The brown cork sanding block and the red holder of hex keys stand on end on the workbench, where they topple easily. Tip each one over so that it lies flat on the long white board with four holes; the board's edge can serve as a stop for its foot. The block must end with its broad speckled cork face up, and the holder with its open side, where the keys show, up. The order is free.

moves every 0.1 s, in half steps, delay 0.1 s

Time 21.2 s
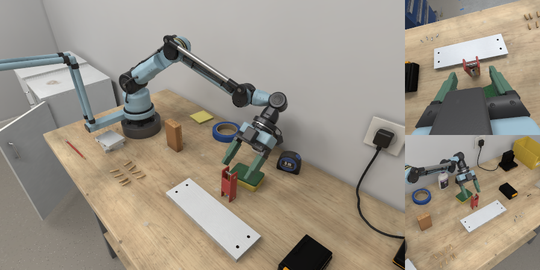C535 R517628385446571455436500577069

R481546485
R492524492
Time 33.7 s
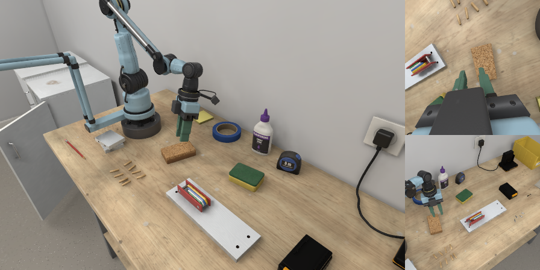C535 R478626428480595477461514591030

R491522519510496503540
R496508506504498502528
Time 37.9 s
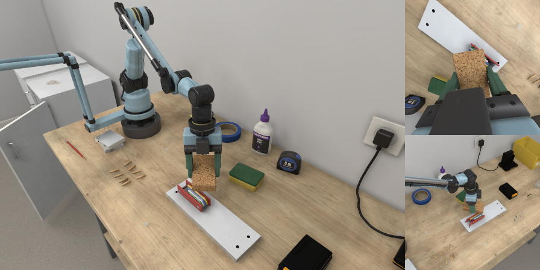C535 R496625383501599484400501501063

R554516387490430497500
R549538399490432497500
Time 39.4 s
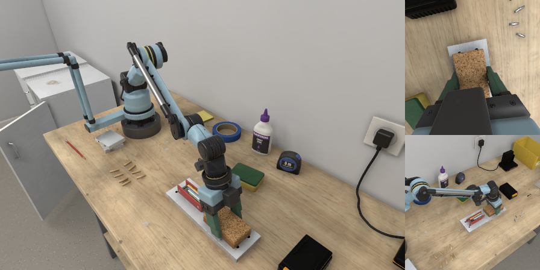C535 R510642353517597481425500434063

hold
hold
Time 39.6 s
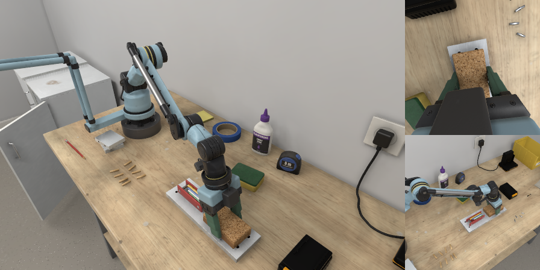C535 R510642353517597481425500434063

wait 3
R500500500500500500527
hold
hold
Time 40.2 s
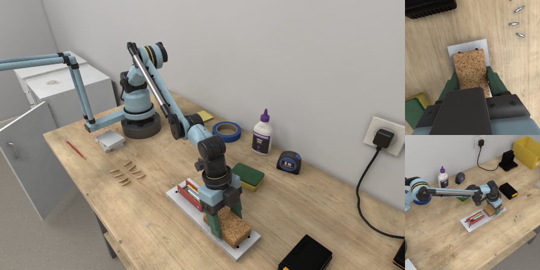C535 R510642353517597481425500434063

hold
hold
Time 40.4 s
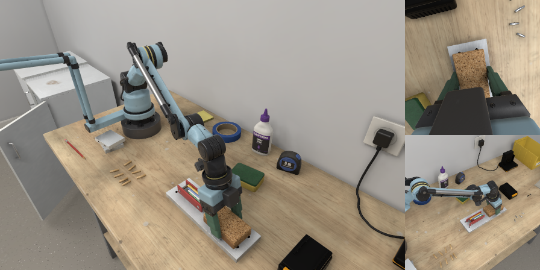C535 R510642353517597481425500434065

hold
R500498500
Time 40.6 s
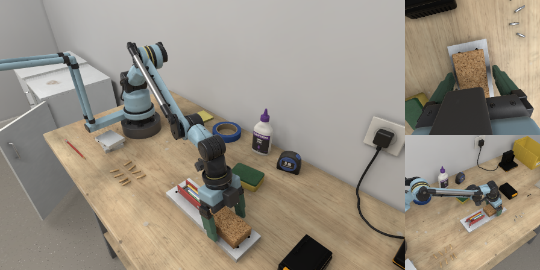C535 R510642353517597481425500434090

R498480500
R498456500500500500504
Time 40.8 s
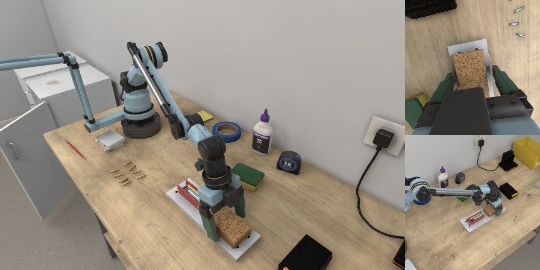C535 R510642353517597481425500434090

R498430502
R498410504
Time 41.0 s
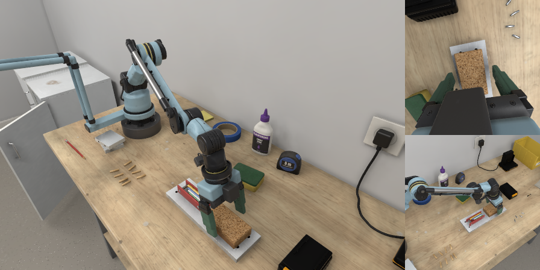C535 R510636353517597481425500434090

R496402504
R496404504
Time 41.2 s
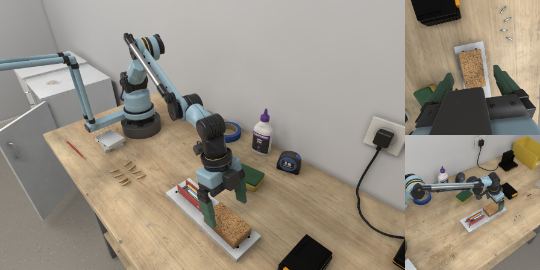C535 R510626354516597481425500434094

R496418504
R496436504
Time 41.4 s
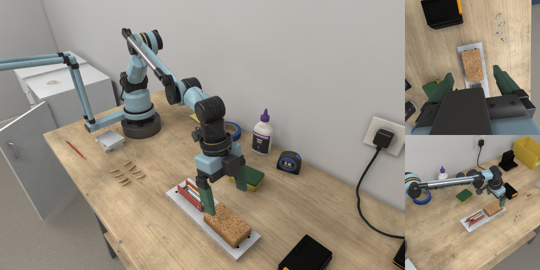C535 R509616354516597481425500434094

R498462502
hold
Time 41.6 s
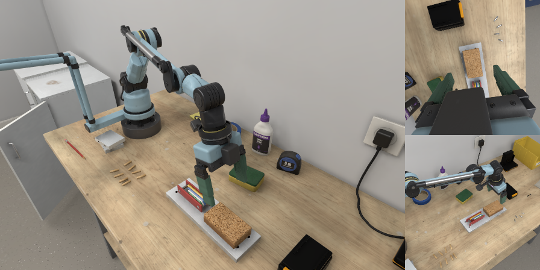C535 R509610355516597481425500434094

R500498500
hold
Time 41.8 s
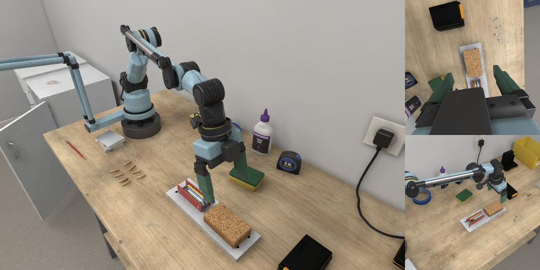C535 R509609355516597481425500434094

hold
hold
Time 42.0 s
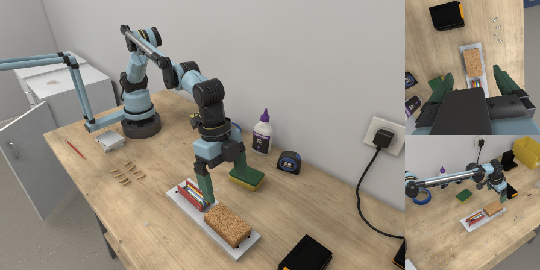C535 R509609355517597481425500434094

hold
hold
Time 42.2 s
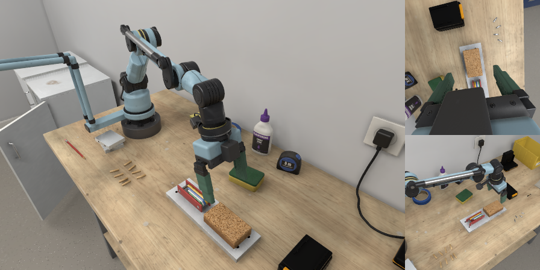C535 R509609355517597481425500434094

hold
hold
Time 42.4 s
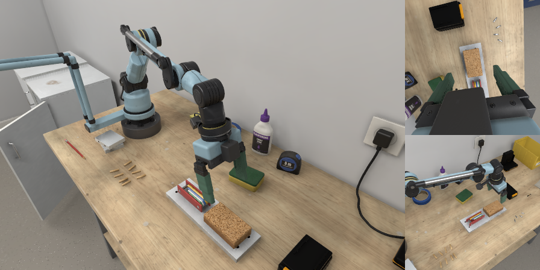C535 R509610355517597481425500434094

done
